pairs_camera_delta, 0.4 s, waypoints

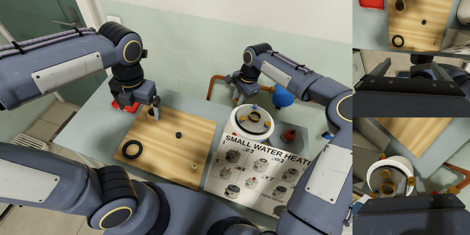R 267 -78 755, 0 56 83, -42 -75 51, 23. L -112 -21 533, 0 56 83, 94 28 -19, 110. Base. Head 20 56. Camera 811, 0 -56 -83

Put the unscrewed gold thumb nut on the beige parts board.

R: position x=-73 y=+30 z=+51 rotation rx=+0.3 ry=+19.3 rz=+28.1 grip=-12 | L: position x=+0 y=+0 z=+0 rotation rx=+0.1 ry=+0.0 rz=+0.0 | base forward=+0 left=+0 turn_left=+0.0 | head pan=-0.2 tilt=-0.1
